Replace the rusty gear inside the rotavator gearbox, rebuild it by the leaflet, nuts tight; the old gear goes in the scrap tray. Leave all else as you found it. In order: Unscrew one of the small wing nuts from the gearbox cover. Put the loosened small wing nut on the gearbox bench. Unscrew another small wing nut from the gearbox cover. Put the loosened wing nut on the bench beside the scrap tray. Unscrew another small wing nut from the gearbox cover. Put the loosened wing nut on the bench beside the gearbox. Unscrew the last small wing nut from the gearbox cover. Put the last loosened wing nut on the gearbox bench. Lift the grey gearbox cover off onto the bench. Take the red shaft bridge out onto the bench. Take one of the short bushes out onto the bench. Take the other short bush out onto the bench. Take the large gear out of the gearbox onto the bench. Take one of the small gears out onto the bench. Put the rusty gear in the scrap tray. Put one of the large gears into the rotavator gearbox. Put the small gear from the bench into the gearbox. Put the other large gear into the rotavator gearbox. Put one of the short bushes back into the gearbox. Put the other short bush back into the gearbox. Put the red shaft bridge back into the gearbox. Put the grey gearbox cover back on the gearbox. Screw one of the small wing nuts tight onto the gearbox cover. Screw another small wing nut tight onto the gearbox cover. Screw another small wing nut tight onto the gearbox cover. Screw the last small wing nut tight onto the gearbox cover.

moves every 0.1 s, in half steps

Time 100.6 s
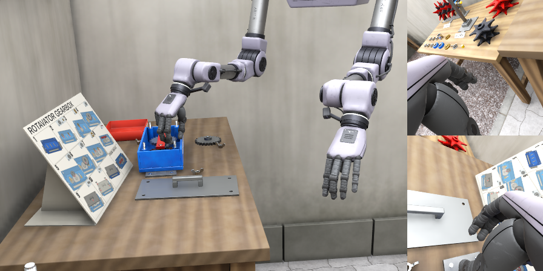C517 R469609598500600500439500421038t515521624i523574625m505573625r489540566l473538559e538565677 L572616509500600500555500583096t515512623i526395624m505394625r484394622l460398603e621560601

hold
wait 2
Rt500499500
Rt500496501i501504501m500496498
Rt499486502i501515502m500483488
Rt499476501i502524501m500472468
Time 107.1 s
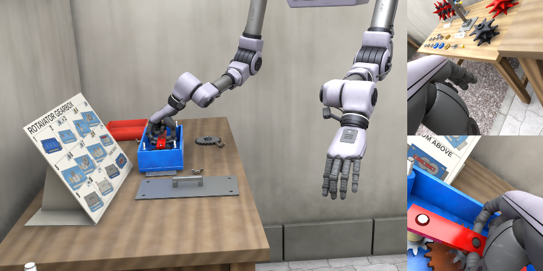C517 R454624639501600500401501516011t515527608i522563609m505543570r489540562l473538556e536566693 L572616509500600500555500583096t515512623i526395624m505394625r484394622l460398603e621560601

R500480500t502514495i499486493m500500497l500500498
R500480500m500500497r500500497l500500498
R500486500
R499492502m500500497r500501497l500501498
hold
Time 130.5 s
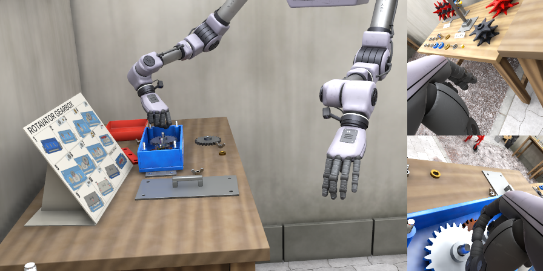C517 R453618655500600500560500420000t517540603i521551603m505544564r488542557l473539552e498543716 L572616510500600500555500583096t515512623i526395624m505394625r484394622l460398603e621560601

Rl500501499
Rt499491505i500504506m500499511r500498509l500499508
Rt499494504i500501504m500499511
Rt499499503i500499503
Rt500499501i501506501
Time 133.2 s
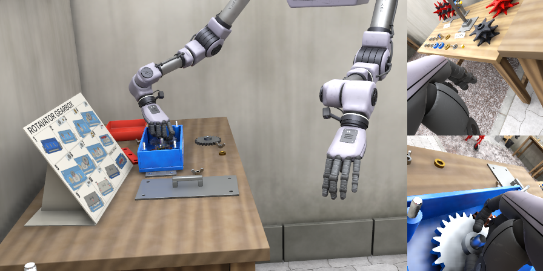C517 R453628655500600500560500420017t515524608i523569609m505544574r489540566l473538560e500547708 L572616509500600500555500583096t515512623i526395624m505394625r484394622l460398603e621560601

R501502503t500497500i500496500
Ri500496500
Ri500496500
Ri500496501
Ri500496501
Rt500504500i500498499l500500499
Rt501512497i499492495m500500497r500501498l500500497
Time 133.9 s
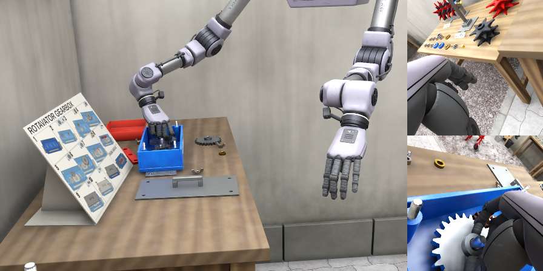C517 R453628655500600500560500420017t515522608i522563609m505544574r489540566l473538560e500547708 L572616509500600500555500583096t515512623i526395624m505394625r484394622l460398603e621560601

Rt502518495i499486492r500500497
Rt502517494i499484491m500500497r500500497
Rt502518494i498482491m500500497r500500497l500500498
R500500500m500500497r500500497l500500498
R500490500m500500497l500500498
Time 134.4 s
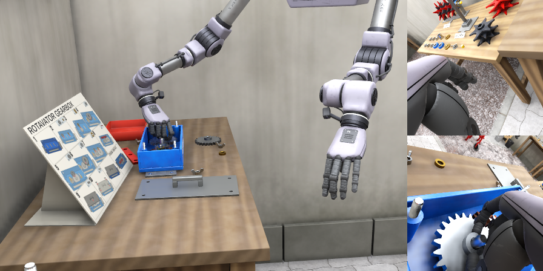C517 R453628655500600500559500420013t515526608i522564609m505544569r489540561l473538556e500547708 L572616509500600500555500583096t515512623i526395624m505394625r484394622l460398603e621560601

R499478502i499481489m500500497r500501497l500500498
R497462501
R496452500t504518492m500500497r500501497l500501498
R497456501
R497466501
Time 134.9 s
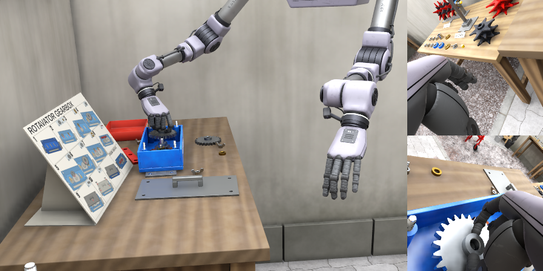C517 R453620655500600500559500420012t514526609i522563610m505544565r488541557l473539553e498544714 L573616509500600500555500583096t515512623i526395624m505394625r484394622l460398603e621560601

R498478499m500501498r500501499l500501498
R498486499
hold
hold
R510488488500502500500
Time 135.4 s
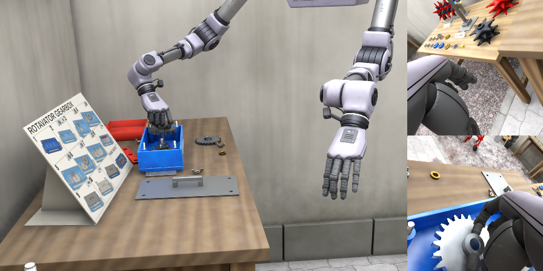C517 R453618655500600500559500420013t514526609i522563610m505545563r488542556l472539551e498542716 L573616509500600500555500583096t515512623i526395624m505394625r484394622l460398603e621560601

R526478474
R549466458500504500500
R565456444500508500500
R578456434498512499500
R586464427498514499500
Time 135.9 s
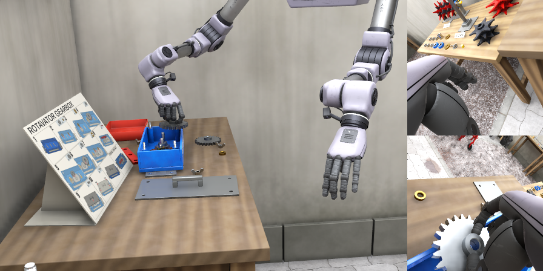C517 R467609643500600500555500416013t514526609i522563610m505545563r488542556l472539551e503544721 L572616509500600500555500583096t515512623i526395624m505394625r484394622l460398603e621560601

R588486423500520500500
R588512423500524500500
R578548434498518499500
R566576443498512499500
R552588453500508500500
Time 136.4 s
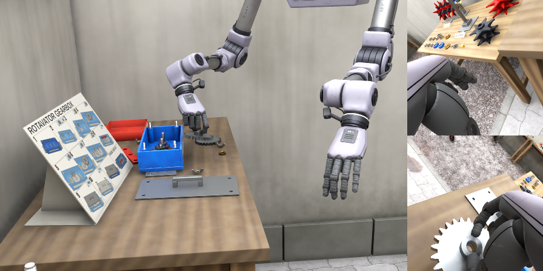C517 R488617625500600500540500408013t514526609i522563610m505545563r488542556l472539551e526561708 L573616509500600500555500583096t515512623i526395624m505394625r484394622l460398603e621560601

R546586458
R533576471499502502500t505518491r500501500l500501500
R520560484499502502500
R505540496
R500524500
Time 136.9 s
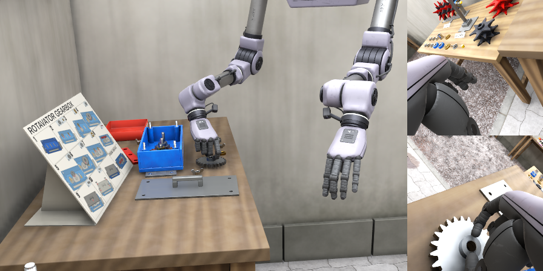C517 R496636619500600500538500407013t515526609i522563610m505545563r488543556l472540551e537566696 L573616509500600500555500583096t515512623i526395624m505394625r484394622l460398603e621560601

R498512499
hold
R502510504
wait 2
R504504505
R504500505
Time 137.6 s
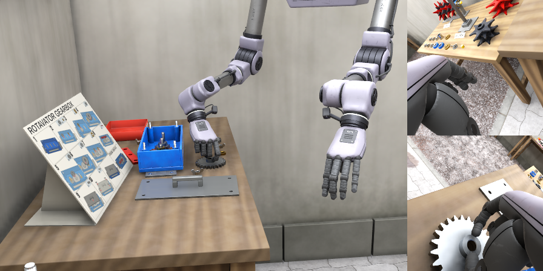C517 R495636618499600499538500407013t515525609i522563610m505545563r488543556l472540551e537566696 L572616509500600500555500583096t515512623i526395624m505394625r484394622l460398603e621560601

R504498505501500498500
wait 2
R499502502t503514494i499486492
Rt501505499i500495498
Rt500499500i500501500
hold
Rt500498500
R500500500i500502500
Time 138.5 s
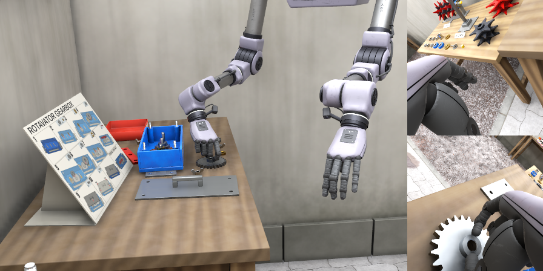C517 R496636619500600500538500407015t515524609i522564610m505545563r488543556l472540551e537566696 L572616509500600500555500583096t515512623i526395624m505394625r484394622l460398603e621560601

Rt500496500i500504500
Rt500494500i501509500m500499503r500499503l500499502
Rm500499507r500499505l500499504
Rt500499500m500498507r500499505l500499504
Rm500500506r500499505l500499505
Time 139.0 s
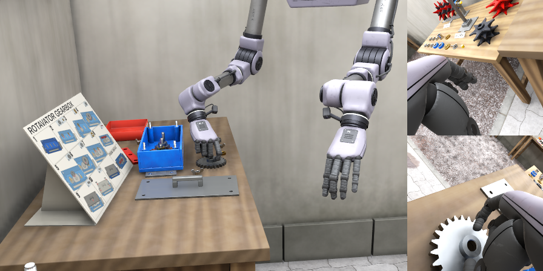C517 R496636619500600500538500407024t515519609i523573610m505543570r488542561l473539555e537566696 L572616509500600500555500583096t515512623i526395624m505394625r484394622l460398603e621560601

Rm500500505r500499504l500499504
Rr500498504l500499503
Rl500499502
R500496500
R496486502
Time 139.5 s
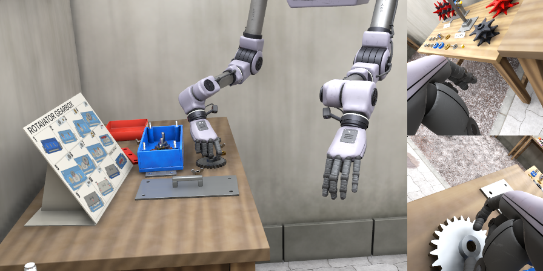C517 R496636619500600500538500407023t515520609i523573610m505543574r489540566l473538559e537566696 L572616509500600500555500583096t515512623i526395624m505394625r484394622l460398603e621560601

R487472506
R463452517500498500500
R440434526
R421426534500496500500
R410432539500494500500
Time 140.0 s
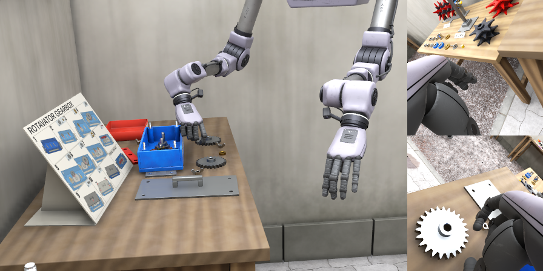C517 R484622624500600500539500408023t515520609i523573610m505543574r489540566l473538559e525562704 L572616509500600500555500583096t515512623i526395624m505394625r484394622l460398603e621560601

R401456543500494500500
R394482546501492498500
R399504542
R415514536500496500500
R442516527
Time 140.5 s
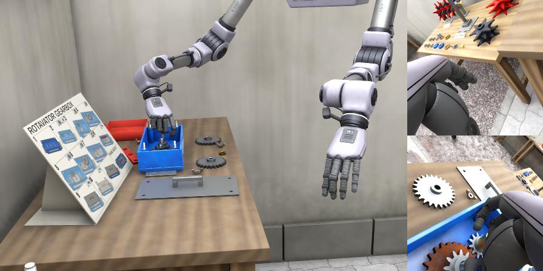C517 R457619636500600500545500410023t515520609i523573610m505543574r489540566l473538559e504551706 L572616509500600500555500583096t515512623i526395624m505394625r484394622l460398603e621560601

R462512518
R483506508
hold
hold
hold
R500500500
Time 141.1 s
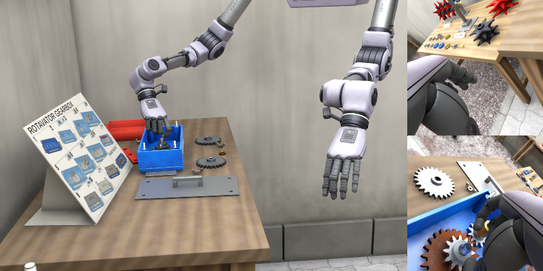C517 R453620637500600500545500411023t515520609i523573610m505543574r489540566l473538559e502549704 L572616509500600500555500583096t515512623i526395624m505394625r484394622l460398603e621560601

R500510500
R500530500
R501542498
R501540498
R500528500t500504500i500496500
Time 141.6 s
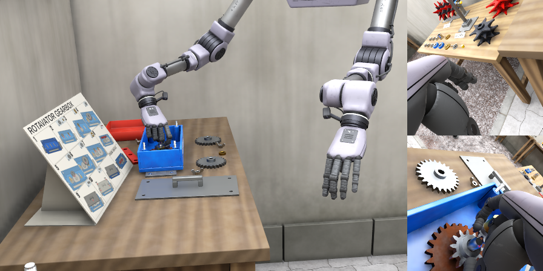C517 R454626637500600500545500411023t515520609i523573610m505543574r489540566l473538559e503551699 L572616509500600500555500583096t515512623i526395624m505394625r484394622l460398603e621560601

R500514500t500505500i499495500
Ri499495500
Rt500501500i500495500
Rt500498500i499495500
Rt500500499i500498499
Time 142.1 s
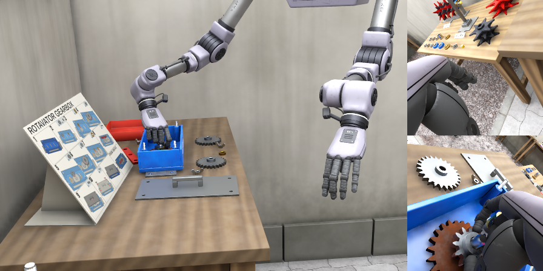C517 R453628637500600500545500411019t515521609i523568610m505543574r489540566l473538559e503551698 L572616509500600500555500583096t515512623i526395624m505394625r484394622l460398603e621560601

Rt501505499i500495498m500500498r500501499l500500499
Rt501511497i500492496m500500497r500500497l500500497
R500494500i499492497m500500497
R500484500t500509498i499491497m500500497r500500497
R500468500t501509498m500500497r500500497l500500498
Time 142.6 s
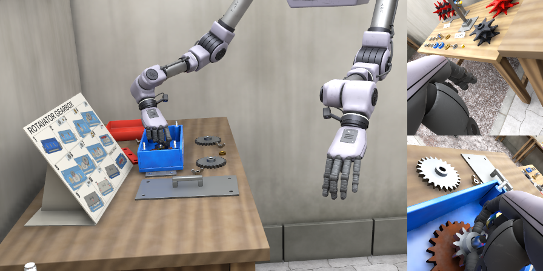C517 R453627637500600500545500410013t515526608i522564609m505543570r489540563l473538556e503551699 L573616509500600500555500583096t515512623i526395624m505394625r484394622l460398603e621560601

R500458500t501510497i499490496m500500497l500500498
R500456500i499489495m500500497r500500497l500500498
R500462500t502511497m500500497l500501498
R500476500m500500497r500501497l500501498
hold
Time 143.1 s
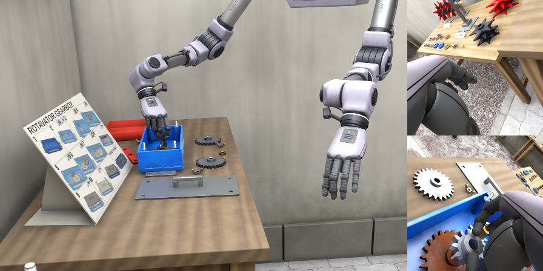C517 R454618637500600500545500410013t515526609i522564609m505543565r489540558l473538553e501549705 L572616509500600500555500583096t515512623i526395624m505394625r484394622l460398603e621560601

Rt502511496m500501498r500501498l500501498
hold
hold
Rm500501499r500502499l500501499
hold
R498498499
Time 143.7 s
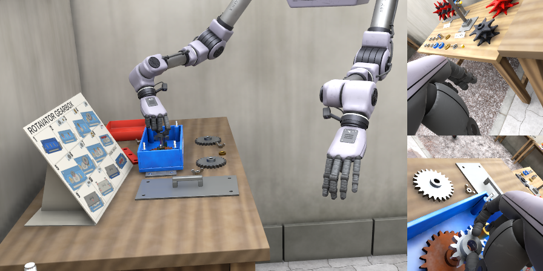C517 R454618637500600500545500411013t515526609i522564609m505545563r488543556l472540551e501549705 L572616509500600500555500583096t515512623i526395624m505394625r484394622l460398603e621560601

hold
hold
hold
R500480500
R508462503
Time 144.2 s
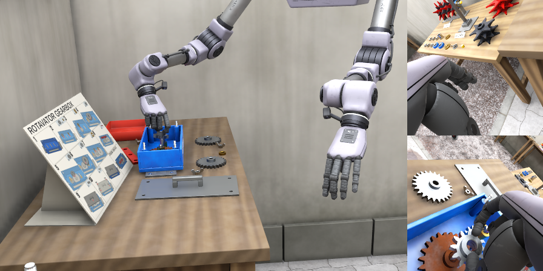C517 R454615637500600500545500411013t515526609i522563609m505545563r488543556l472540551e501549706 L573616509500600500555500583096t515512623i526395624m505394625r484394622l460398603e621560601

R536462514500502500500
R572470525
R601480532500504500500
R607494534500508500500
R600528529498508499500
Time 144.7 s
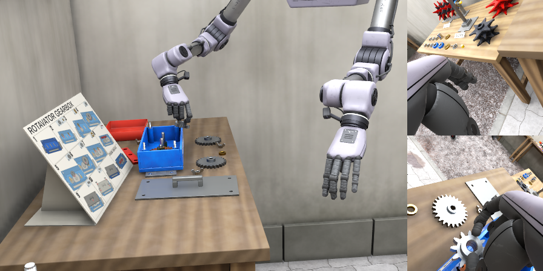C517 R475610644499600501541501409013t515526609i522563609m505545563r488543556l472540551e507544728 L572616509500600500555500583096t515512623i526395624m505394625r484394622l460398603e621560601

R588562526499506497500
R571586520499504497500
R552590515
R533578512500502500500
R519564508t503511495
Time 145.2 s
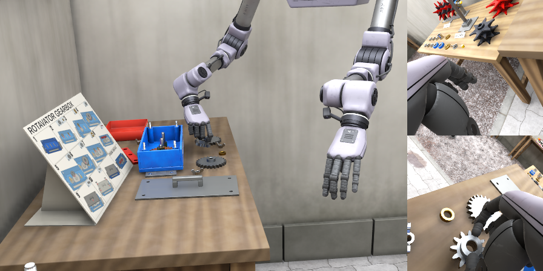C517 R490631648500600500537500407013t515526609i522563609m505545563r488543556l472540551e525553729 L573616509500600500555500583096t515512623i526395624m505394625r484394622l460398603e621560601

R508544503
R501526498
R498512499
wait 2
R501502503t501506498i499494498
Rt500501500i500499500
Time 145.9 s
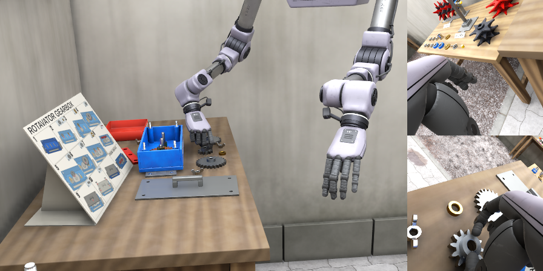C517 R491636648500600500538500407013t515526609i522564610m505545563r488543556l472540551e528556725 L572616509500600500555500583096t515512623i526395624m505394625r484394622l460398603e621560601

Rt500499500i500501500
R500502500
Rt500498500i500502500
Rt500498500i500502500
Rt500495500i500505500m500500501
Rt500494500i501508500m500499505r500498504l500499504
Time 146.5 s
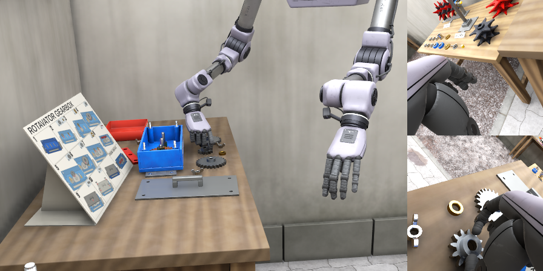C517 R491636649500600500538500407018t515523609i523567610m505545563r488543556l472540551e528556725 L572616509500600500555500583096t515512623i526395624m505394625r484394622l460398603e621560601

Rt500497500m500498507r500499505l501497505
Rm500498508r500499505l501498506
Ri500501500m500500506r500499506l500499505
hold
Rm500501502r500499504l500500502
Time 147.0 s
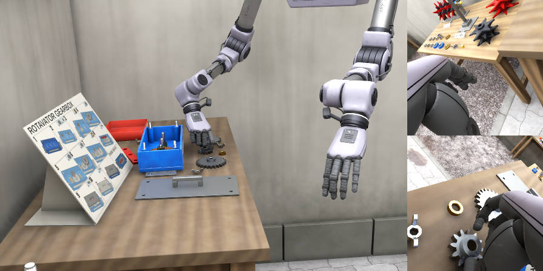C517 R491636648500600500538500407024t515520609i523573610m505544573r489541564l473538558e528556725 L572616509500600500555500583096t515512623i526395624m505394625r484394622l460398603e621560601

R500498500
R500490500t500499500m500500501
R497474501
R488452497500498500500
R472428491500496500500
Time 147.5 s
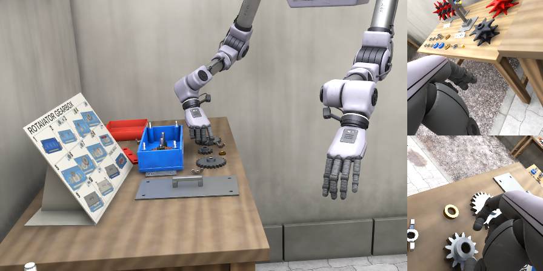C517 R490631648500600500538500408024t515519609i523573610m505544574r489540566l473538559e526554728 L573616509500600500555500583096t515512623i526395624m505394625r484394622l460398603e621560601

R450422485500492500500
R427430477500488500500
R405452470500486500500
R393480466500484500500
R397502467500486500500
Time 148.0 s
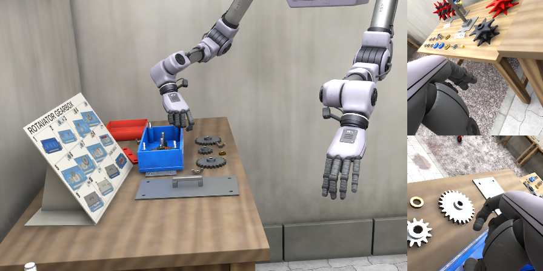C517 R470616642500600500548500412024t515519609i523573610m505544574r489540566l473538559e508549720 L572616509500600500555500583096t515512623i526395624m505394625r484394622l460398603e621560601

R410514470500490500500
R435516479
R457514486
R478510493
R492504497500498500500
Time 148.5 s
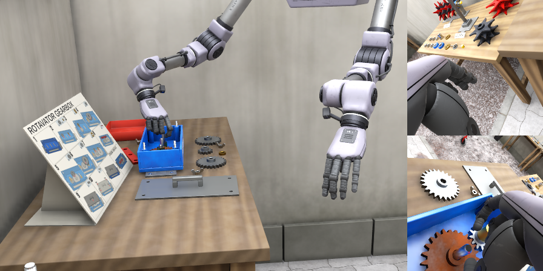C517 R454619637500600500552500414024t515519609i523573610m505544574r489540566l473538559e501549701 L572616509500600500555500583096t515512623i526395624m505394625r484394622l460398603e621560601

hold
hold
hold
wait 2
R501500503
hold
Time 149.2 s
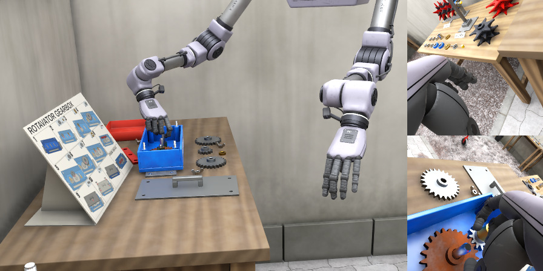C517 R453620637500600500552500415024t515519609i523573610m505544574r489540566l473538559e501549701 L572616509500600500555500583096t515512623i526395624m505394625r484394622l460398603e621560601

hold
hold
R500518500
R500536500
R501548498
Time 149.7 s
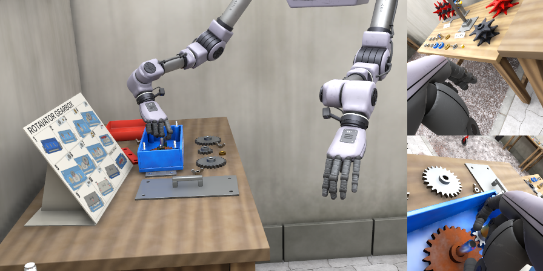C517 R453622637500600500552500415024t515519609i523573610m505544574r489540566l473538559e501550699 L572616509500600500555500583096t515512623i526395624m505394625r484394622l460398603e621560601

R501554498
R501546498
R500534500t500503500i500498500
R500516500t500506500i499495500
R500506500
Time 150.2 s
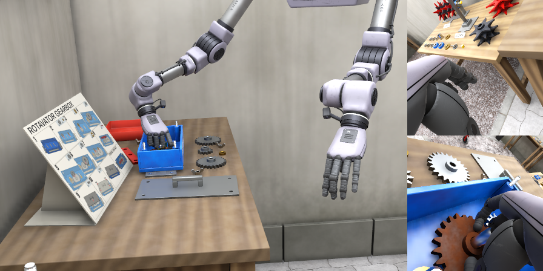C517 R453633637501600500552499415023t515520608i523572609m505544574r489540566l473538559e501551691 L572616509500600500555500583096t515512623i526395624m505394625r484394622l460398603e621560601

Ri499495500
Ri499495500
hold
Rt500497500i500499500
Rt501505498i500494497m500500499r500500499l500500499
Rt501513496i499488494m500500497r500500497l500500497
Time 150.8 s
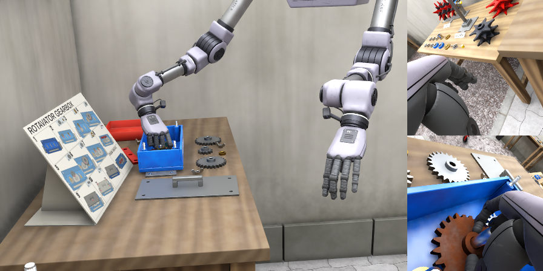C517 R453633637500600500552500415016t515524608i523565609m505544574r489540566l473538559e501551691 L572616509500600500555500583096t515512623i526395624m505394625r484394622l460398603e621560601

Rt502518494i499484492
Rm500500497r500500497
Rt503518494i499482492m500500497r500500497l500500498
Ri499482491m500500497l500500498
Rm500500497r500500497l500500498
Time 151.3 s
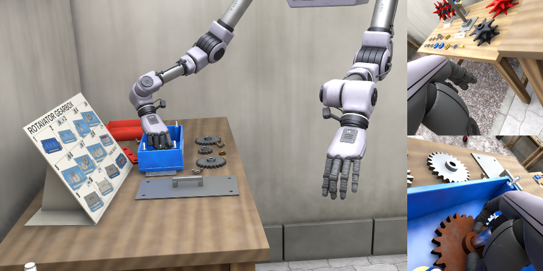C517 R453633637500600500552500415013t515526608i523565609m505544569r489540561l473538555e501551691 L572616509500600500555500583096t515512623i526395624m505394625r484394622l460398603e621560601

Rm500500497l500501498
Rm500500497r500501497l500501498
hold
R500500500t503520492i499480489m500500497r500501498l500501498
R500490500t503521491i498479488r500501498
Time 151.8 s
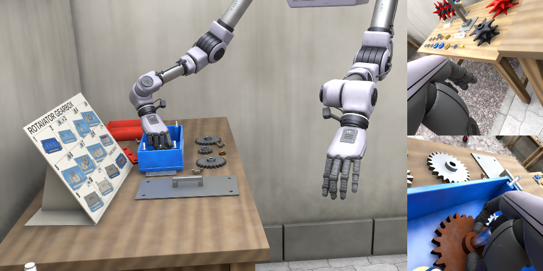C517 R453633637500600500552500415013t515526608i522565609m505544565r488541557l473539552e501551691 L572616509500600500555500583096t515512623i526395624m505394625r484394622l460398603e621560601

R500480500t503522490m500501498
R498466499i498479487r500501499l500501499
R498458499
R498456499
R498464499
